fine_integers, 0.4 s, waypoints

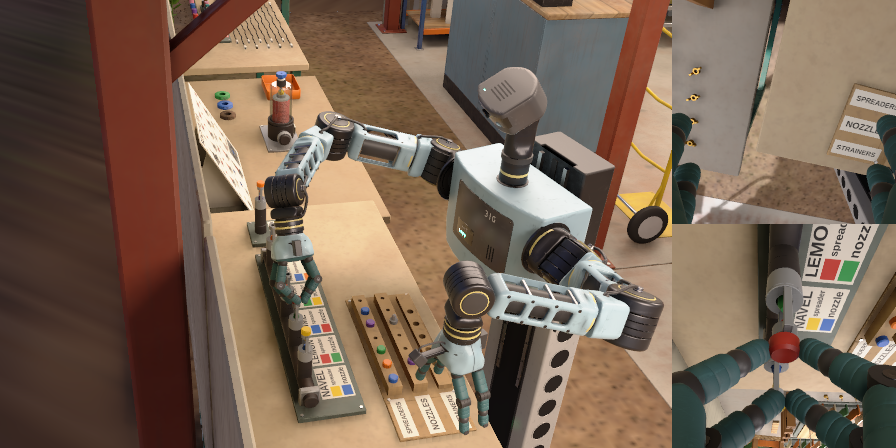R 547 -20 1056, 6 48 -88, -99 13 0, 15, tips 18 -15 131, 19 16 131, -19 8 128, -19 -7 128. L 463 401 1126, 0 0 -100, 0 -100 0, 112, tips 19 66 131, 19 -66 131, -19 -66 131, -19 66 131. Base. Camera 1113 1166 2076, -40 -74 -54, -89 45 5
54664,-2024,105596,-17967,20532,4627,1493,1819,-1516,13071,1857,1597,13055,-1857,803,12787,-1857,-704,12806,46253,40121,112576,31412,20,-35,11170,1857,6610,13104,1857,-6607,13105,-1857,-6607,13105,-1857,6613,13102,0,0,0

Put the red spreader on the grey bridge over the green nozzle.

54625,-2032,105435,-18118,20377,4674,1475,1819,-1619,13068,1857,1706,13056,-1857,903,12787,-1857,-804,12806,46309,40120,112549,31423,20,-19,11170,1857,6610,13104,1857,-6607,13105,-1857,-6607,13105,-1857,6614,13101,-2,-7,-1
